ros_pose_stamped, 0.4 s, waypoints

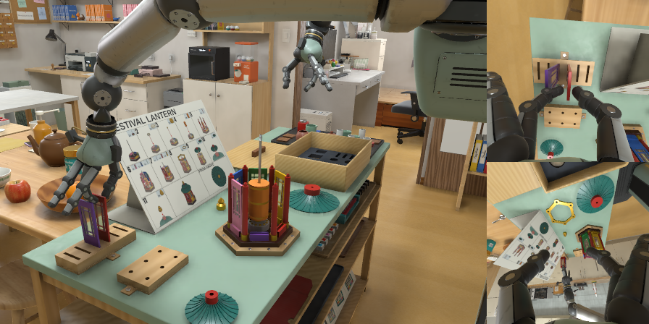R 503 -395 1127, 11 48 -87, -97 24 1, 59, tips 0 -39 145, 23 102 130, 0 37 146, -23 102 129. L 731 220 943, 17 0 -99, -5 -100 -1, 12, tips 0 16 145, 23 -100 131, 0 -14 147, -23 -103 129. Base. Camera 78 792 1310, 43 -84 -33, -89 -46 1
right_pose: {position: {x: 0.5034, y: -0.3948, z: 1.1269}, orientation: {x: -0.594, y: 0.763, z: 0.163, w: 0.199}}
right_gripper: {position: 0.0587}
right_thumb: {thumb_x: 0.0000, thumb_y: -0.0390, thumb_z: 0.1446}
right_index: {index_x: 0.0230, index_y: 0.1021, index_z: 0.1297}
right_middle: {middle_x: 0.0000, middle_y: 0.0374, middle_z: 0.1464}
right_ring: {ring_x: -0.0230, ring_y: 0.1024, ring_z: 0.1293}
left_pose: {position: {x: 0.7305, y: 0.2197, z: 0.9428}, orientation: {x: -0.996, y: 0.024, z: -0.083, w: 0.003}}
left_gripper: {position: 0.0124}
left_thumb: {thumb_x: 0.0000, thumb_y: 0.0160, thumb_z: 0.1451}
left_index: {index_x: 0.0230, index_y: -0.1004, index_z: 0.1312}
left_middle: {middle_x: 0.0000, middle_y: -0.0141, middle_z: 0.1466}
left_ring: {ring_x: -0.0230, ring_y: -0.1026, ring_z: 0.1290}
base: {forward: 0.0000, left: 0.0000, turn_left: 0.000}

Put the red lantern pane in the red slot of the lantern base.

right_pose: {position: {x: 0.5034, y: -0.3950, z: 1.1269}, orientation: {x: -0.594, y: 0.763, z: 0.162, w: 0.199}}
right_thumb: {thumb_x: 0.0000, thumb_y: -0.0395, thumb_z: 0.1447}
right_index: {index_x: 0.0230, index_y: 0.1017, index_z: 0.1301}
right_ring: {ring_x: -0.0230, ring_y: 0.1023, ring_z: 0.1298}
left_pose: {position: {x: 0.7304, y: 0.2199, z: 0.9421}, orientation: {x: -0.996, y: 0.024, z: -0.084, w: 0.003}}
left_gripper: {position: 0.0078}
left_thumb: {thumb_x: 0.0000, thumb_y: 0.0125, thumb_z: 0.1451}
left_index: {index_x: 0.0230, index_y: -0.1030, index_z: 0.1288}
left_middle: {middle_x: 0.0000, middle_y: -0.0106, middle_z: 0.1466}
base: {forward: 0.0000, left: 0.0000, turn_left: -0.001}
